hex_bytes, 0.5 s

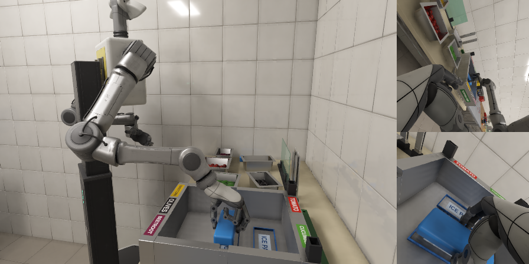R 89 430 674, 0 100 0, 98 0 -21, 50, tips 12 10 134, 26 76 136, 7 76 135, -11 44 64. L -301 275 1213, -7 -24 -97, -89 -43 17, 104, tips 9 10 133, 25 -112 135, 6 -113 135, -11 -113 131. Base. Camera 490, 0 21 98, 100 1 0

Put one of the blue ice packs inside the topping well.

802806816800800800A8F8008008008008008008008008007FF8127DC8017FB803800800800000800800800800800800800800800800800800800800800
